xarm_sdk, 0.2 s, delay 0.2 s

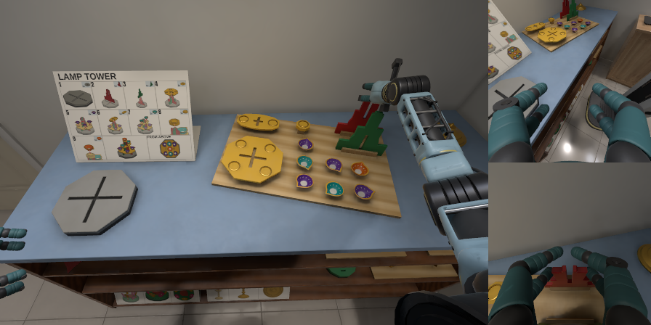R 666 -621 991, 73 -38 -57, -46 -89 0, 10, tips 19 -16 128, 19 10 126, -19 31 131, -19 -32 131. L 364 324 1019, 21 -79 -58, -96 -26 0, 64, tips 19 40 131, 19 -40 131, -19 -40 131, -19 40 131. Base. Head -15 49. Camera 128 -21 1435, 63 -17 -76, -27 -96 0
right.set_servo_cartesian([666.2, -620.6, 990.8, 179.8, -55.0, -27.2])
right.set_gripper_position(74)
right.move_thumb(18.6, -16.3, 128.0)
right.move_index(18.6, 9.6, 126.0)
right.move_middle(-18.6, 31.3, 131.2)
right.move_ring(-18.6, -31.7, 131.2)
left.set_servo_cartesian([363.6, 323.9, 1018.5, 179.9, -54.9, -74.7])
left.set_gripper_position(486)
left.move_thumb(18.6, 40.3, 131.3)
left.move_index(18.6, -39.7, 131.1)
left.move_middle(-18.6, -39.7, 131.1)
left.move_ring(-18.6, 39.7, 131.1)
base.move(0.0, 0.0, 0.0)
head.move(-15.5, 49.3)

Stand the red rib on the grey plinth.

right.set_servo_cartesian([665.9, -620.4, 1015.8, 179.9, -55.0, -27.2])
right.move_thumb(18.6, -15.8, 127.7)
right.move_index(18.6, 8.7, 125.5)
right.move_middle(-18.6, 8.9, 125.5)
right.move_ring(-18.6, -8.5, 125.5)
left.set_servo_cartesian([363.6, 324.0, 1018.5, 180.0, -54.9, -74.8])
left.set_gripper_position(487)
left.move_thumb(18.6, 40.6, 130.6)
